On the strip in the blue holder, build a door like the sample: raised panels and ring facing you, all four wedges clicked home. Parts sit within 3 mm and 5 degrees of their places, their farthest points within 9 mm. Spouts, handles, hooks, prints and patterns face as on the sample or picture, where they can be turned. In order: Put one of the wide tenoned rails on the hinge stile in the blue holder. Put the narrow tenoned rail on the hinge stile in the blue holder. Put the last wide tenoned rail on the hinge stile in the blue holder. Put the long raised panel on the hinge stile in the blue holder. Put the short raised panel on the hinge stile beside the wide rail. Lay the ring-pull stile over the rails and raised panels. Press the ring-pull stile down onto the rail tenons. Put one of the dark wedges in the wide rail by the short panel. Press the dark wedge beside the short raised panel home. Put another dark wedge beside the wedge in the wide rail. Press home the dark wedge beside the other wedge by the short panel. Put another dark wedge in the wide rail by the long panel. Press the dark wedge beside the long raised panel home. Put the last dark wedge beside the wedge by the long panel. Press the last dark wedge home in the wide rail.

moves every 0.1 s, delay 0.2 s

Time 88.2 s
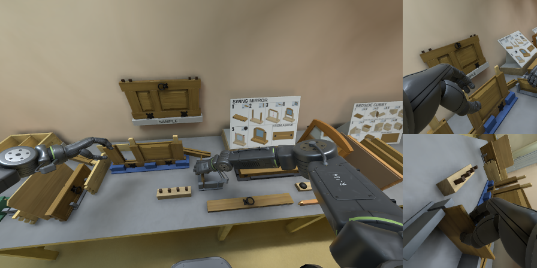C543 R501661347497593537400500491018t513525604i518554605m503555605r489555602l477556592e580578307 L408603334553582522470542414026t513480605i518441606m503442606r490441602l477439592e372566232 E495543

Rt500504500i500495500m500495500r500495500l500495500
Rt500504500i500495500m500495500
Rt500502499i500498499m500500499r500496500l500496500
Rt501510497i499494498m500498499r500496500l500497500
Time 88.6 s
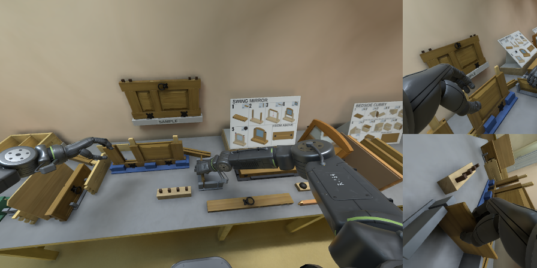C543 R501662348497593537400500491011t513527605i518550606m503551605r489549602l477551592e579578308 L408603334553582522470542414026t513480605i518441606m503442606r490441602l477439592e372566232 E495543

Rt502519493i499490496m500496498r501497499
Rt502523490i499488495m500495498r501496498
R501493498r501495498 Lt500503500i500497500m500497500r500497500l500497500
R501481498t502522491i499487495m501494498r500496498l500498500
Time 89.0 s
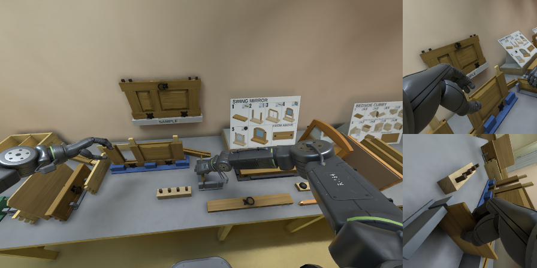C543 R501662348497593538400500490008t513529604i517549605m503550605r490548603l477547592e579578308 L408603334553582522470542414026t513480605i518441606m503442606r490441602l477439592e372566232 E495543

R500469499
R501463499
R500460497501498501500 L510500500497502499500
R500459493502496503500e513476500 L527502504491504498500
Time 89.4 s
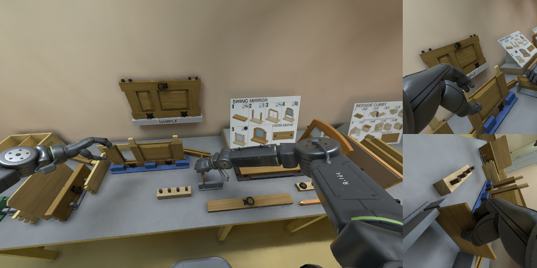C543 R501654348497593538400500490008t513529604i517549605m504549605r489548602l476545592e582574308 L408603334553582522470542414032t513483605i518438606m503439606r490438602l477437592e372566232 E495543

R500464488504492505500 L543504507485506497500
R500475483506488508500 L552505509482507496500
R499485480508484510500t501521491r501499500 L554505510480508496500
R499490478509482511500 L555504510480508495500
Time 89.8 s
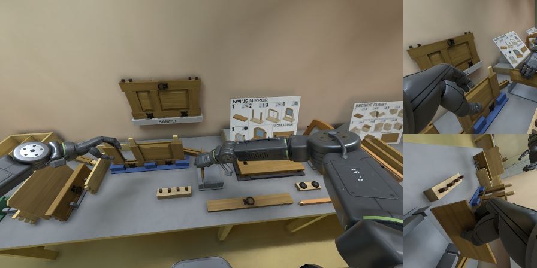C543 R500643345491591540401497484008t514529604i516549606m504549605r489546601l476545592e586568307 L417604335556582510467533411032t513483605i518438606m503439606r490438602l477436592e373570236 E495543

R499491478509482511500 L555505510480507495500
R498491477509483511500t501520492 L555505509480507495500
R498491477510482511500 L554505509481507495500e525515547
R499492478510482511500 L554505509481508495500e528513546
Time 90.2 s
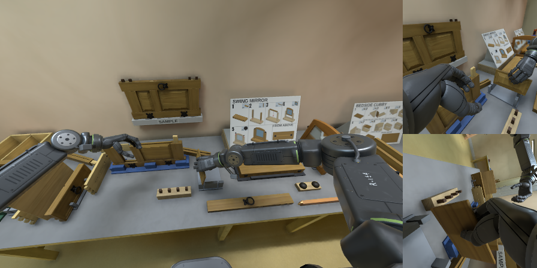C543 R499638338469584545409487462008t514529604i516549606m504549605r490547602l476545592e594571302 L437606338561577482459511409032t513483605i518438606m503439606r490438602l477436592e380581254 E495543

R499492478510482511500t500519492 L554506509481508495500e531511546
R499492479510482511500 L554507509481508496500
R498492479510482511500 L554508507481507496500
R498492479510482511500 L554509504483506496500
